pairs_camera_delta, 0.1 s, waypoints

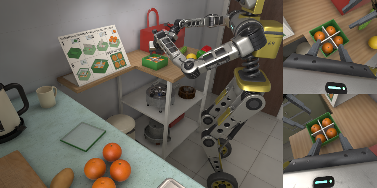R 145 -335 1492, -61 79 5, -52 -44 73, 58. L 99 -271 1387, -4 26 96, 100 -3 5, 58. Base. Camera 632, 0 -86 -51

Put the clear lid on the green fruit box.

R: position x=+0 y=+0 z=+0 | L: position x=+0 y=+0 z=+0 rotation rx=+0.0 ry=+0.0 rz=-0.1 | base forward=+3 left=+0 turn_left=+4.6
